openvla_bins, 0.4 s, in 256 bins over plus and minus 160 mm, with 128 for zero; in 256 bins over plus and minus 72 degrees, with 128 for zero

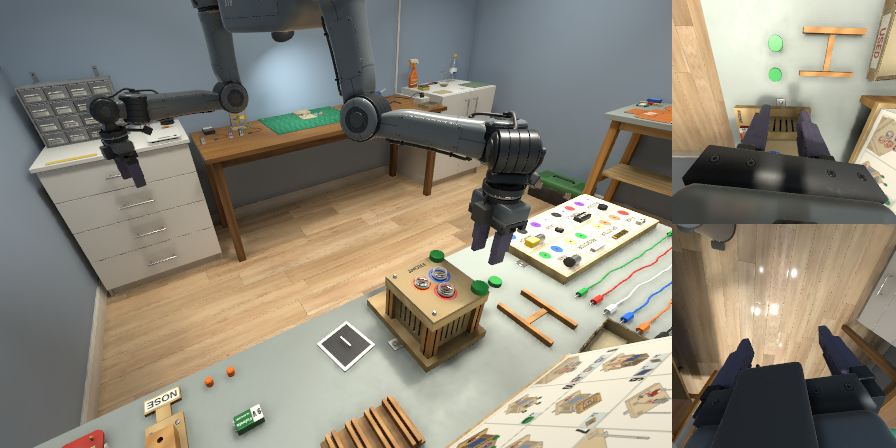R -629 -141 997, 5 84 54, -76 -32 57, 94. L 305 54 646, 5 84 54, 34 49 -80, 39. Base. Camera 565, -5 -84 -54

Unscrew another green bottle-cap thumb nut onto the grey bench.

128 128 128 128 128 128 255 105 150 89 132 194 171 105 128 128 128
